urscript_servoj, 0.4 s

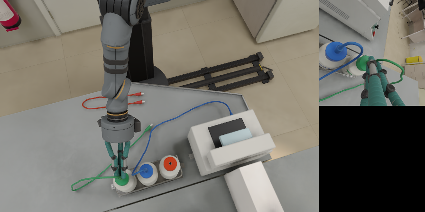R joints -43 79 64 92 -23 -30 -67, 702 -195 195, 70 -24 -67, 64 -21 74, 11. Torso joints 969. Base. Camera 840 -96 1023, -37 11 -92, 30 95 -1
servoj([-0.7533, 1.3796, 1.1194, 1.6095, -0.3952, -0.5220, -1.1659])
rq_move(234)
set_torso([0.969])
set_base([0.000, 0.000, 0.0000])

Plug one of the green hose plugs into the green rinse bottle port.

servoj([-0.7134, 1.3256, 1.1709, 1.5676, -0.4103, -0.4773, -1.1554])
rq_move(255)
set_torso([0.967])
set_base([0.000, 0.000, -0.0002])
